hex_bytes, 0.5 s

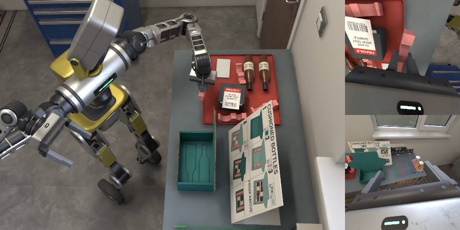R -343 903 447, 84 40 -37, -24 -34 -91, 110. L 47 1298 931, 3 99 11, -96 0 28, 21. Base. Camera 1438, -6 85 52, 100 7 0

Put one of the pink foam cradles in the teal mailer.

800800800800800800000CCF8A5654871824C6AD40800800800
